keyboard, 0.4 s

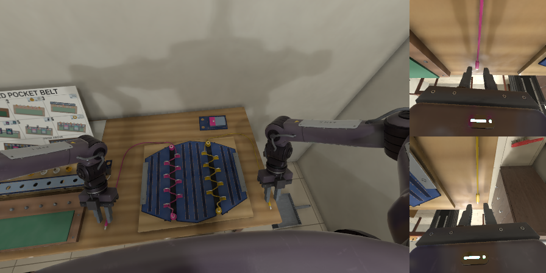R 254 708 205, 3 85 -53, 99 6 16, 26. L -364 721 133, 2 81 -58, 100 -2 0, 26. Base. Camera 1591, 0 82 57, 100 0 0

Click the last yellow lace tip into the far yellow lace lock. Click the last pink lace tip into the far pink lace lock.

R> f25 w2 k5 e3 l4 L> f12 w1 k2 q1 j1
